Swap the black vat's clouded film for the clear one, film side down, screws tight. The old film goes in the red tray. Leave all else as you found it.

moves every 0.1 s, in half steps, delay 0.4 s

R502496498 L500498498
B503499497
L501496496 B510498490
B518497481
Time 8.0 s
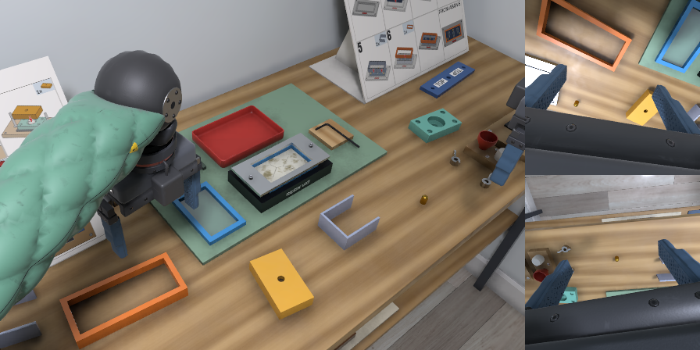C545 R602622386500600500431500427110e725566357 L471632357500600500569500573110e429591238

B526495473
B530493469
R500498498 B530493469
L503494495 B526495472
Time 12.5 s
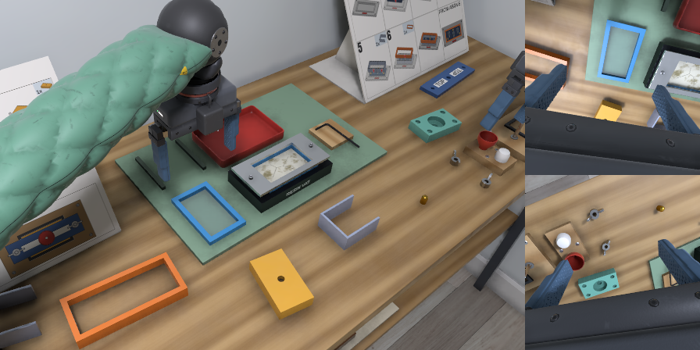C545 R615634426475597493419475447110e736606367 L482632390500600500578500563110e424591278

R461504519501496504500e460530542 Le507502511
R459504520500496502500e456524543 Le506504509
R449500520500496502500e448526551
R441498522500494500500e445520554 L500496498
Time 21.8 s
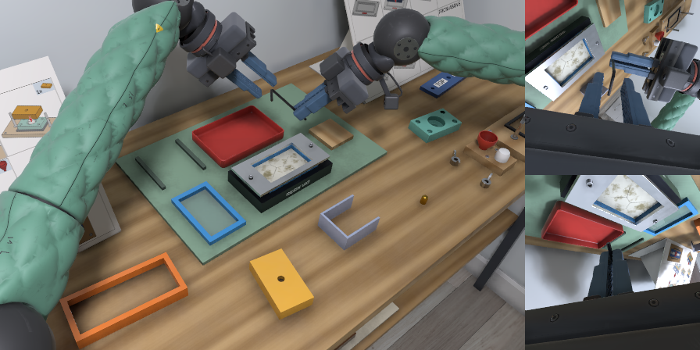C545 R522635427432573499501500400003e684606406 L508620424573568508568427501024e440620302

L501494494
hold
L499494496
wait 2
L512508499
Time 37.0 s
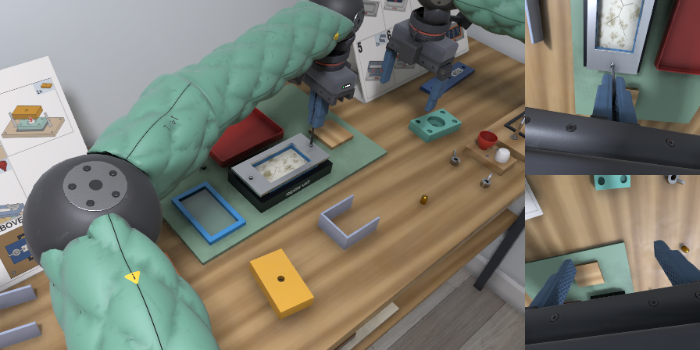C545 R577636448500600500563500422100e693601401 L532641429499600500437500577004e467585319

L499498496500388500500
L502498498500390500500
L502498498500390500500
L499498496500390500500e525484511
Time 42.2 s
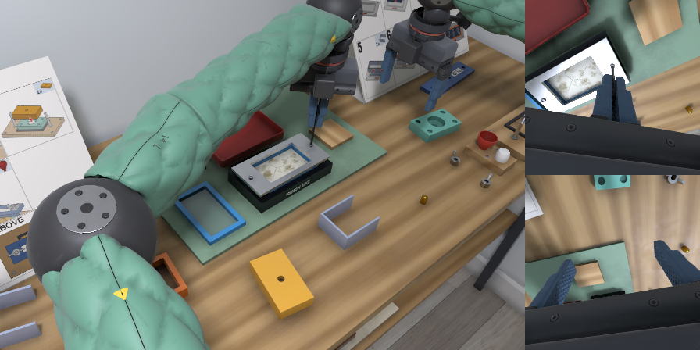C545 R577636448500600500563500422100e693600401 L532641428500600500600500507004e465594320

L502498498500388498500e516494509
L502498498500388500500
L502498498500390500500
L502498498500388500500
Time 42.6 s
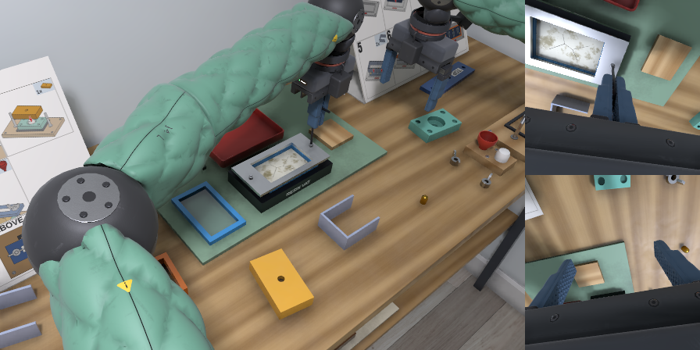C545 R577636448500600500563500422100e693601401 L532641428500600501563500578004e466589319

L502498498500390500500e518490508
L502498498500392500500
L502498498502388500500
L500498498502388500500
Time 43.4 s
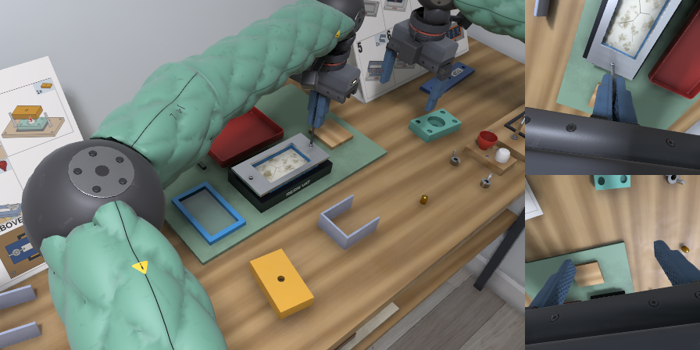C545 R577636447500600500563500422100e693600401 L532641429499600500415499553004e468581319

L499500496500392500500
L501500496500388500500
L501500496500390500500
L499500496500392500500e528482508
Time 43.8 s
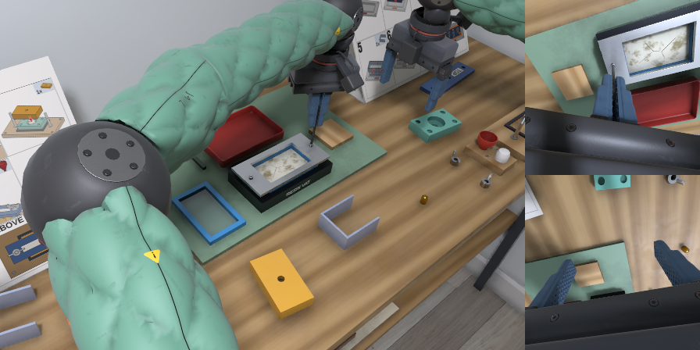C545 R577636448500600500563500422100e693600401 L532641429500600500404500473004e470575318

L499500496500392500500
L499500496500388500500
L500496498500420500500e529486510
L500488498500464500500e529488510
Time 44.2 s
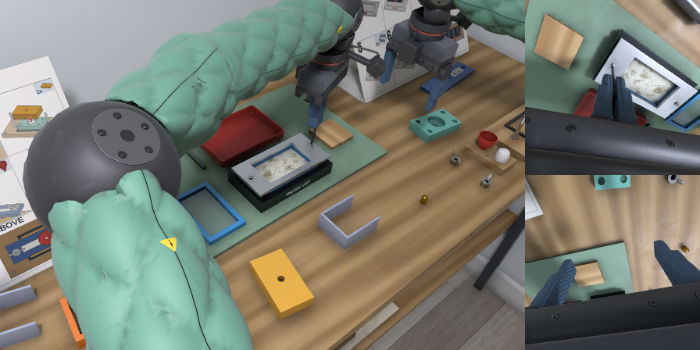C545 R577636447500600500563500422100e693600401 L531641429500600500456500410004e473569317

L500486498500520500500e515506511
L500488498502572500500
L499494496502602500500
L499498496500610500500
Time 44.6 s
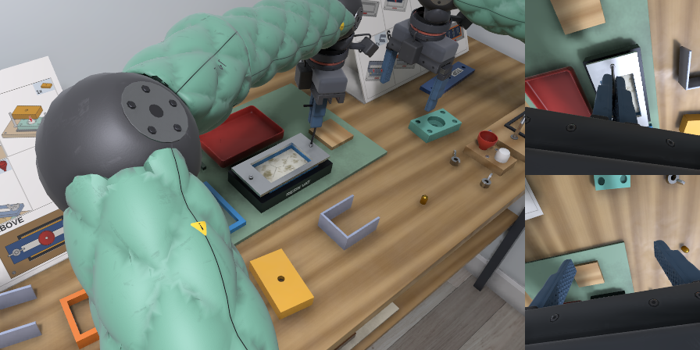C545 R577636448500600500563500422100e693600401 L531641429500600500522499402004e477562316

L500498498500612500500
L502496498500608500500
L502496498500612500500
L502496498502612500500
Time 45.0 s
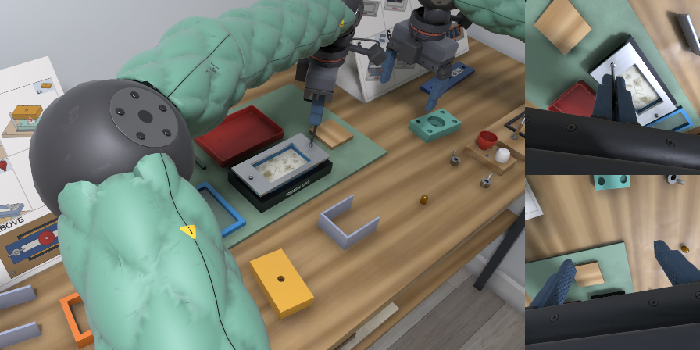C545 R577636447500600500563500422100e693600401 L531640429500600500466500406004e475563316

L499496496502610500500e502536516
L499498496500610500500
L501496496500612500500
L501498496500612500500
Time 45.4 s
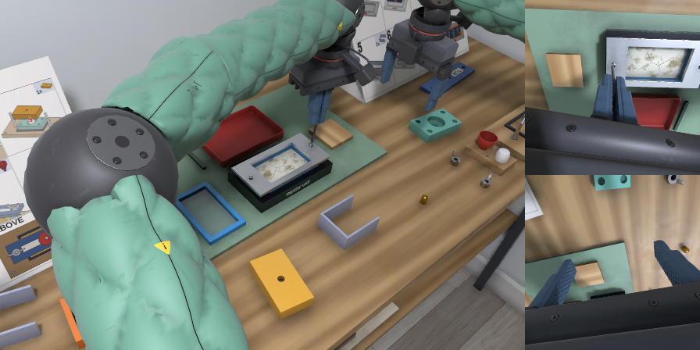C545 R577636448500600500563500422100e693600401 L532640429500600500407500463004e472571317

L502498498500610500500
L501496496500608500500
L501496496500612500500
L499498496500610500500
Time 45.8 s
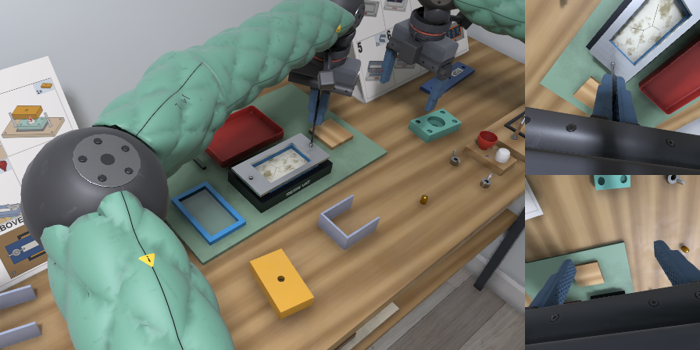C545 R577636448500600500563500422100e693600401 L532640429500600500410500544004e469577318

L499498496500610500500e507528511
L499498496500610500500
L499496496500608500500
L499496496500610500500
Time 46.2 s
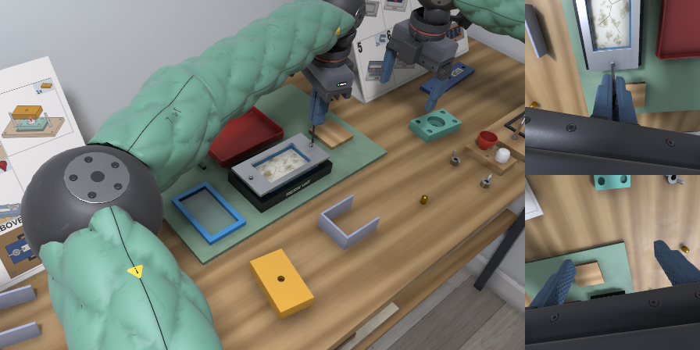C545 R577636448500600500563500422100e693600401 L532640429500600500473500596004e467582319

L499496496500610500500
L499498496500612500500
L500496498500610500500
L500496498500608500500
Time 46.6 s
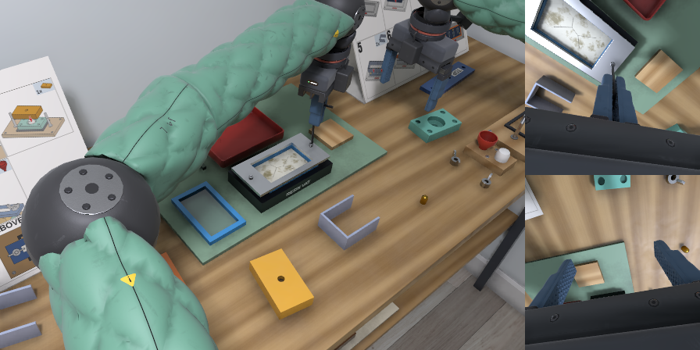C545 R577636448500600500563500422100e693600401 L532640428500600500553500585004e466586319

L499498496500608500500e513518513
L499498496500588500500
L500496498500548500500
L500500498
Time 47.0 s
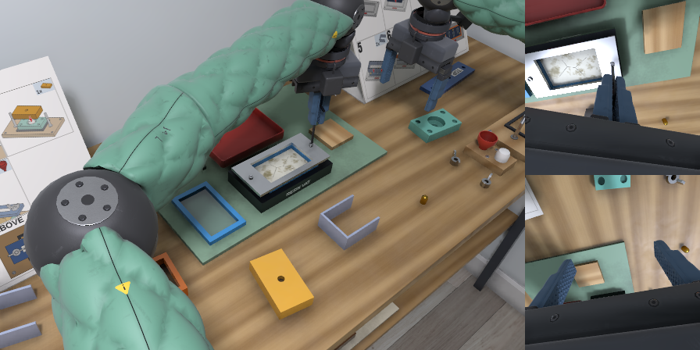C545 R577636448500600500563500422100e693600401 L532640428500600500599500516004e465591320

L499502496
L499502496
L499502496
L500504498
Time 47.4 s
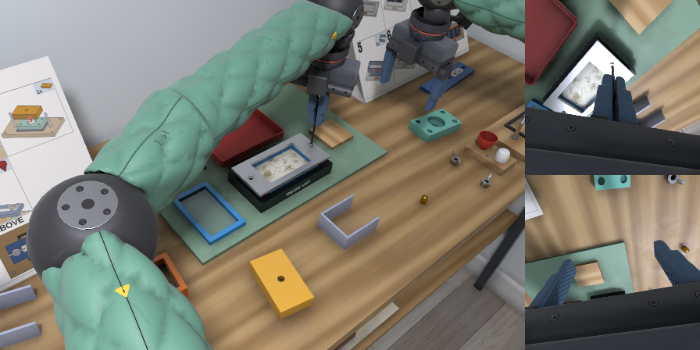C545 R577636448500600500563500422100e693600401 L532640429500600500594500465004e465592320

L500504498500500500500
hold
hold
L499502496
hold
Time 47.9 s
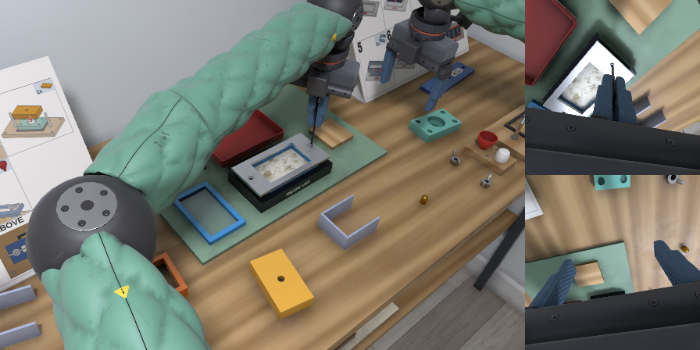C545 R577636447500600500563500422100e693600401 L532640428500600500594500465004e465593320

L499500496
L500500498500496500500
L501500496500480500500
L501500496500462500500
L501500496500452500500
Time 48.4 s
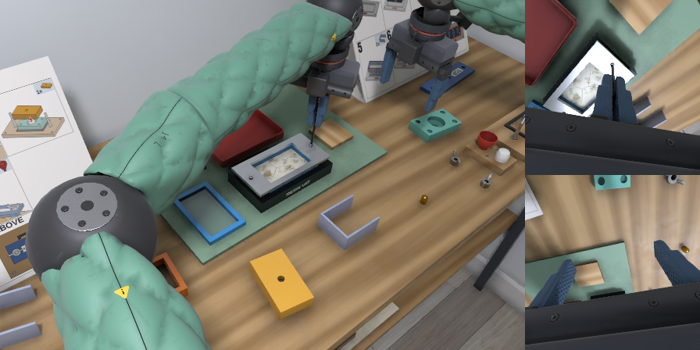C545 R577636448500600500563500422100e693600401 L532640428500600500594500465004e465593320

L502500498500450500500
L502500498500450500500
L501500496500450500500
L501500496500450500500
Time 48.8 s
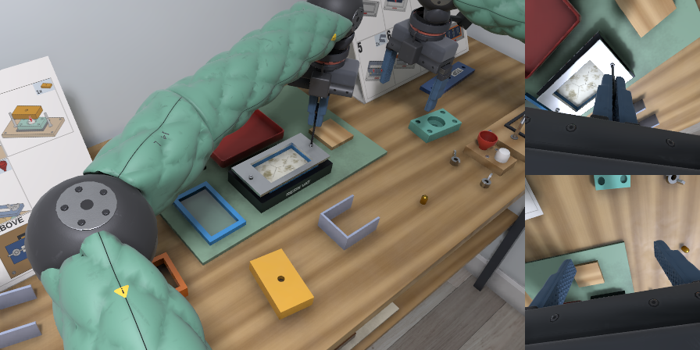C545 R577636448500600500563500422100e693600401 L532640428500600500598500479004e465592320

L499500496500452500500
L499500496500450500500
L501500496500450500500
L502500498500452500500
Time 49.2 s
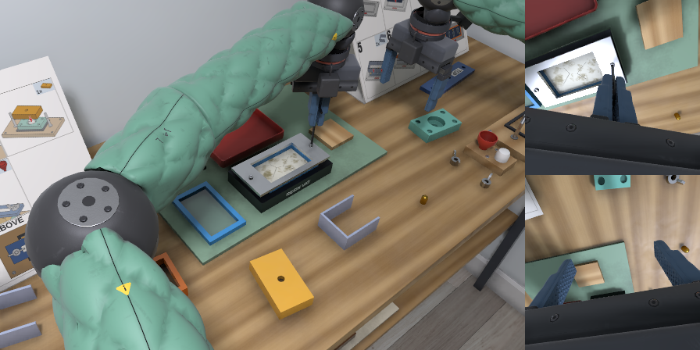C545 R577636448500600500563500422100e693600401 L532640428500600500599500516004e465591320

L502500498500450500500
L501500496500450498500
L501500496500454498500
L501502496500470500500
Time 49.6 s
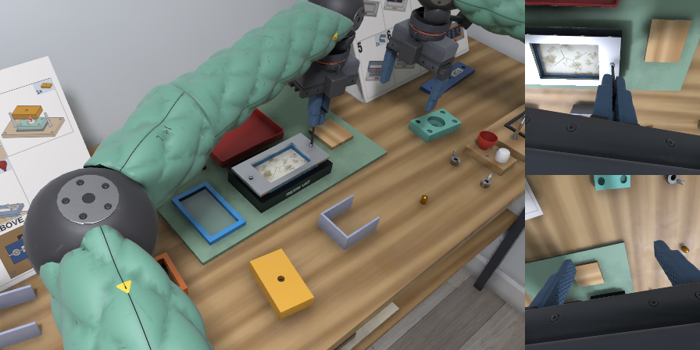C545 R577636448500600500563500422100e693600401 L532640428500600500586500550004e466590320

L501504496
L500506498
L500508498
Le512510509
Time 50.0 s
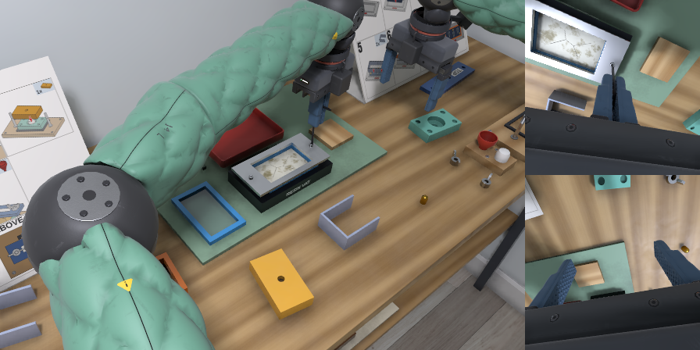C545 R577636448500600500563500422100e693600401 L532640428500600500563500578004e466589319

hold
hold
L501506496
L501504496
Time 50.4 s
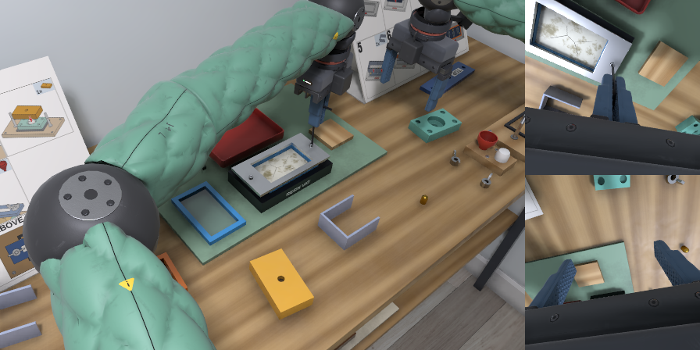C545 R577636447500600500563500422100e693600401 L532640428500600500559500580004e466589319

hold
hold
L502504498
hold
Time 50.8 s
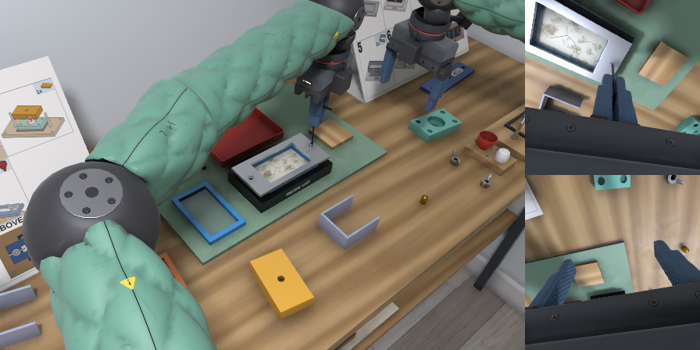C545 R577636448500600500563500422100e693600401 L532640428500600500559500580004e466588319

L500504498
hold
L497504497
hold
L499504494
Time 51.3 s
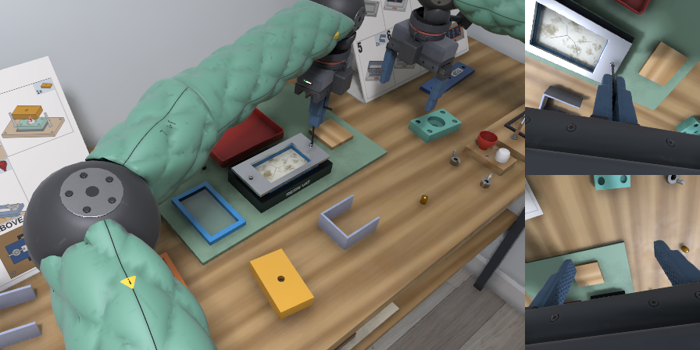C545 R577636447500600500563500422100e693600401 L532640428500600500559500580004e466588319

hold
L501504496
hold
hold
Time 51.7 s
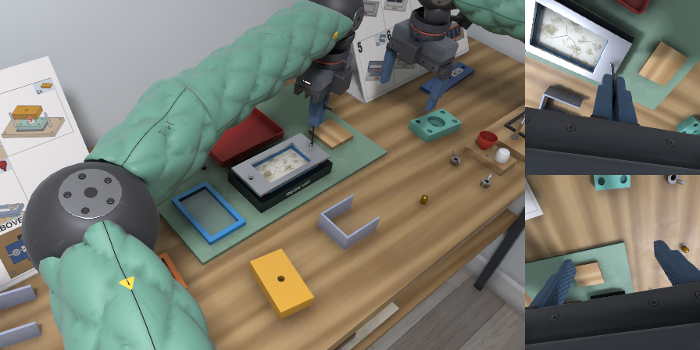C545 R577636448500600500563500422100e693600401 L532640428500600500560500580004e466588319

hold
L502506498
L502508498
hold
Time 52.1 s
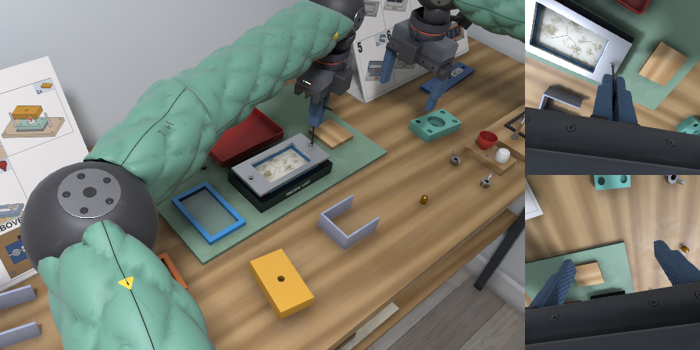C545 R577636448500600500563500422100e693600401 L532640428500600501559500580004e466588319

L499508496
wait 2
L502504498
L502502498
L501500496
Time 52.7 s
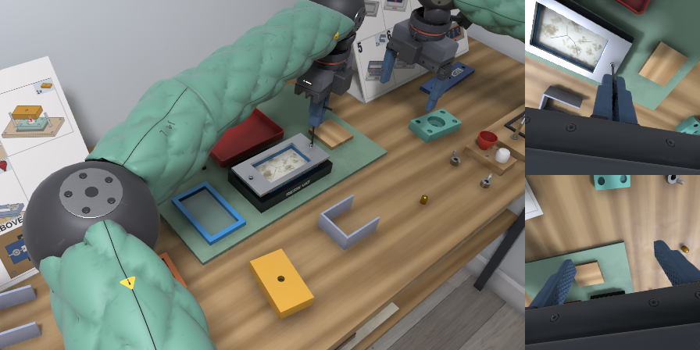C545 R577636447500600500563500422100e693600401 L532640428500600500559500580004e466588319

L501500496500496500500
L501500496500480500500
L501500496500462498500
L501500496500452498500
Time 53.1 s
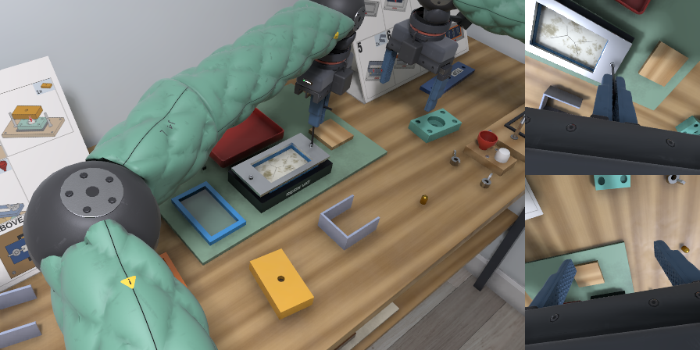C545 R577636448500600500563500422100e693600401 L532640428500600500559500580004e466588319

L502500498500450500500
L502500498500452500500
L502500498500452500500
L502500498500450500500
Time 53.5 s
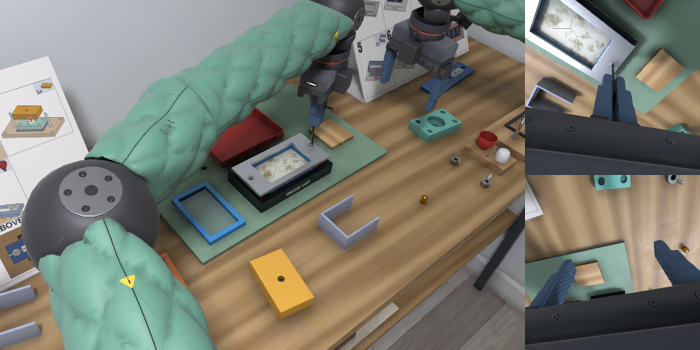C545 R577636448500600500563500422100e693600401 L532640428500600500543500590004e466587319

L502500498500450500500
L500500498502450500500
L499500496502450500500
L501500496500450500500e514502509
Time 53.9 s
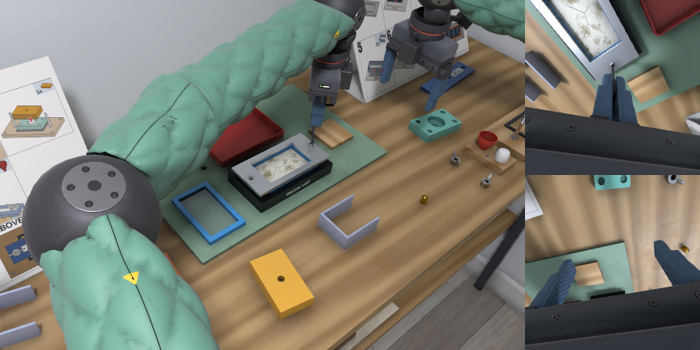C545 R577636448500600500563500422100e693600401 L532640429500600500507500600004e467586319

L502500498500452500500
L502500498500452500500
L502502498500452498500
L502502498500470500500
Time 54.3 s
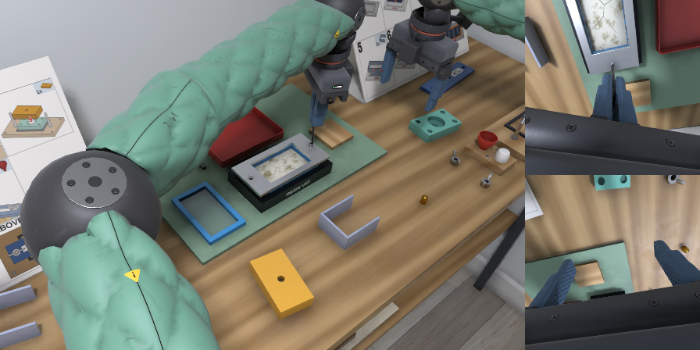C545 R577636448500600500563500422100e693600401 L532640429500600500471500596004e467584319

L502504498
L502506498
hold
L502508498
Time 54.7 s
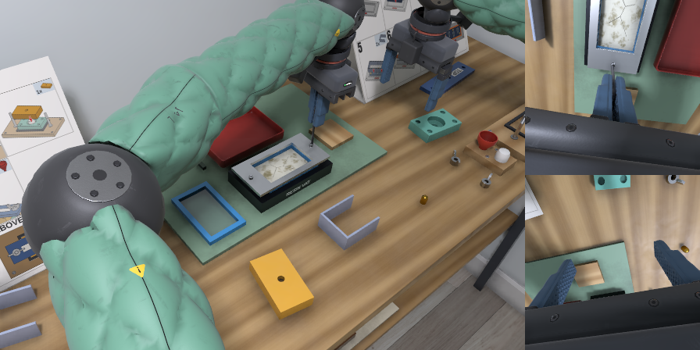C545 R577636447500600500563500422100e693600401 L532640429500600500441500580004e468582319

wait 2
L502496498
L502486498
L501476496
L499470496502506500500
L499480496502544500500
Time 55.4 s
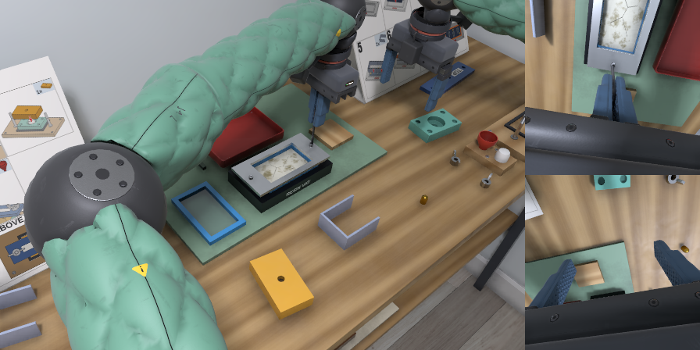C545 R577636447500600500563500422100e693600401 L532640429499600500439500579004e468582319

L499492496500586500500e509522512
L499498496498604500500e509528514
L500496498500608500500
L499498496500606500500
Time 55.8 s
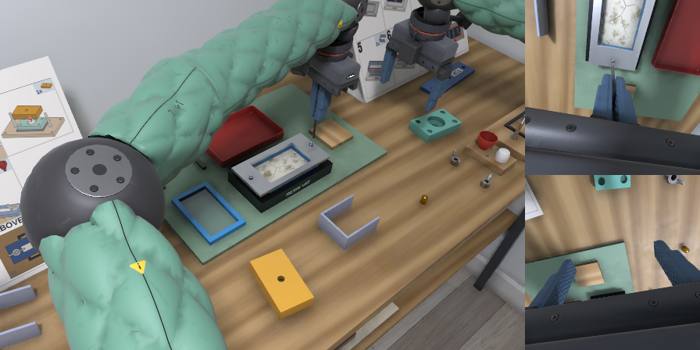C545 R577636448500600500563500422100e693600401 L532636429500600500444499583004e468580318

L499498494500608500500
L499496496500606500500
L499498496500604500500
L500498498500604500500
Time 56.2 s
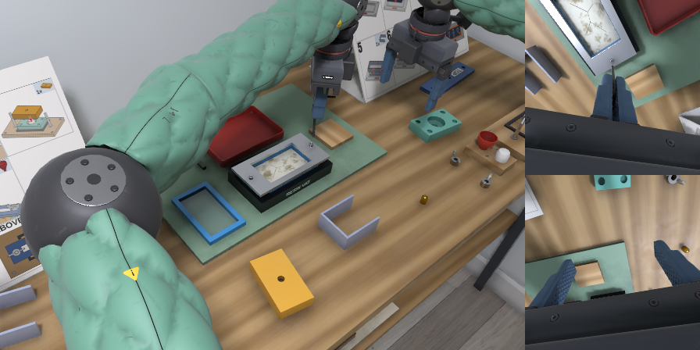C545 R577636448500600500563500422100e693600401 L532636429500600500519500598004e467583319

L500496498500606500500e513520513
L499496496500608500500
L499496496500600500500
L499498496500564500500
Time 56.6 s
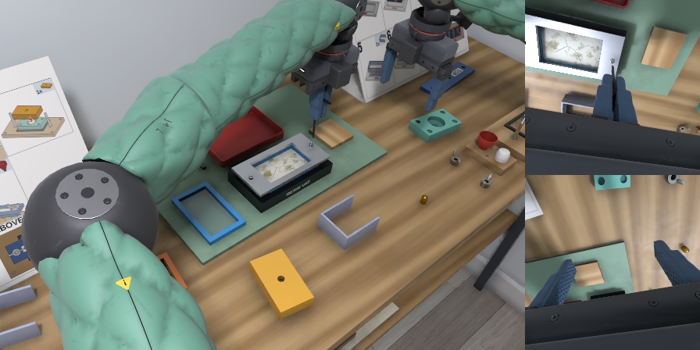C545 R577636448500600500563500422100e693600401 L532636428500600500584500554004e466588319

L500498498
hold
L500496498500500500500
hold
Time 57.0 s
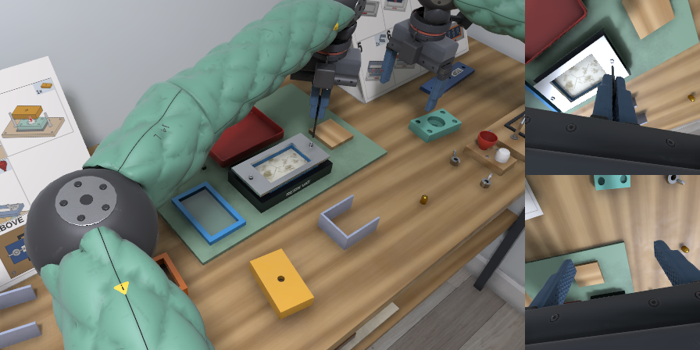C545 R577636448500600500563500422100e693600401 L532636428500600500598500482004e466590320

hold
L499506496
L499514496
L499514496
L500510498
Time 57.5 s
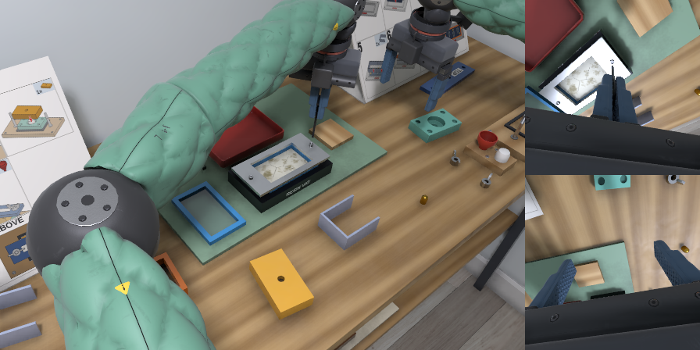C545 R577636448500600500563500422100e693600401 L532636429500600500598500479004e466591320

L500506498
L499504496
L499504496
L499504496
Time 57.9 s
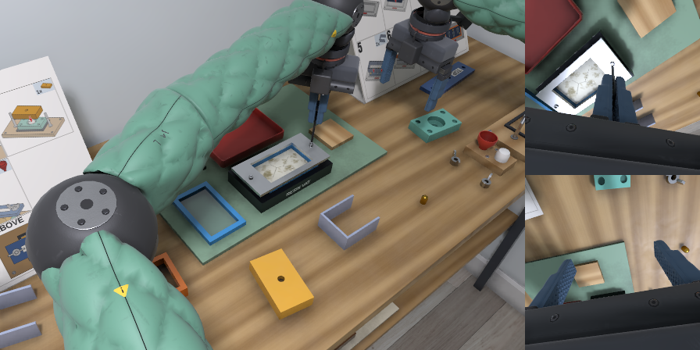C545 R577636448500600500563500422100e693600401 L531639428500600500598500479004e465592320

hold
hold
hold
L499502496
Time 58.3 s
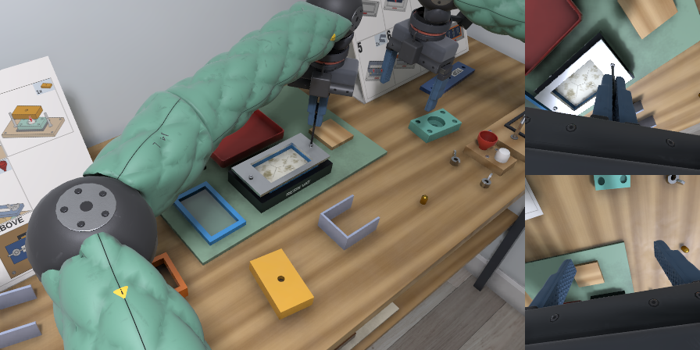C545 R577636447500600500563500422100e693600401 L531641429500600500598500479004e465593320

L501500496
hold
L499500496500496500500
L499500496500480500500
L499500496500462500500
L501500496498452500500
L501500496498450500500
L501500496500450500500
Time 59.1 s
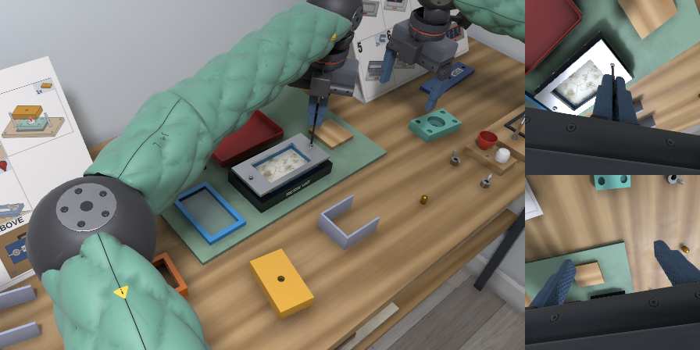C545 R577636448500600500563500422100e693600401 L531641429500600500598500480004e465593320

L499500496500452500500
L499500496500452500500
L499500496500452500500
L499500496500450500500e514498509
